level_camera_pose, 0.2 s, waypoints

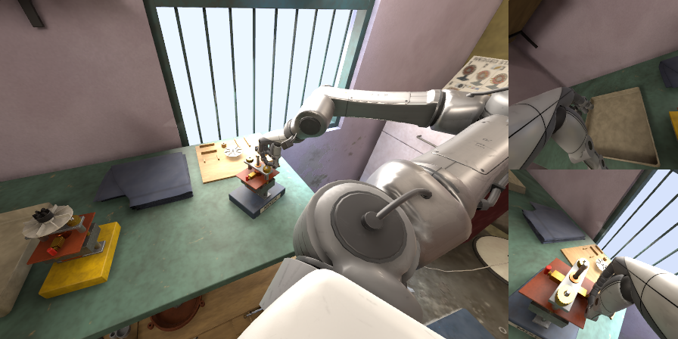R 49 385 508, -3 100 4, -69 -5 73, 0, tips 19 45 123, 20 57 124, 7 48 74, -11 45 65. L -600 221 118, 0 100 0, 81 0 -59, 104, tips 9 10 133, 25 -112 135, 6 -113 135, -11 -113 131. Base. Head -54 38. Camera 497, 0 62 78, 100 0 0
R512596377497600504431495573000t500500500i500500500m500500500r500500500 L350555279500600500581500441104t500500500i500500500m500500500r500500500 B500500500 E500500

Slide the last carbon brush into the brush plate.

R511596376497600504431495573000t501503499i500495498r500500499
